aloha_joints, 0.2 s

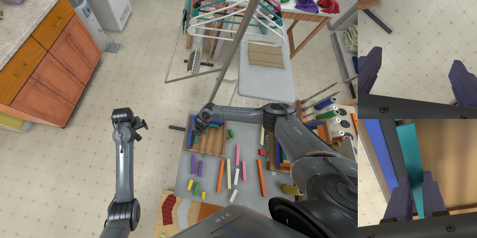R joints 42 39 -85 79 -55 -29 -26, 392 -243 956, 0 0 -100, -57 -82 0, 18. L joints 16 -5 -18 87 3 -104 16, 502 100 1129, 0 0 -100, 0 100 0, 94. Torso joints 756. Base. Camera 211 -23 1864, 33 -15 -93, -41 -91 0
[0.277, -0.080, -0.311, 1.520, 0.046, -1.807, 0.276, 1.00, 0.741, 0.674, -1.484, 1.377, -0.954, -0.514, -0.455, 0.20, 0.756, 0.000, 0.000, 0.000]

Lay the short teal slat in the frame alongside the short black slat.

[0.277, -0.080, -0.311, 1.520, 0.046, -1.808, 0.276, 1.00, 0.724, 0.646, -1.498, 1.311, -0.908, -0.499, -0.496, 0.00, 0.756, 0.000, 0.000, 0.000]
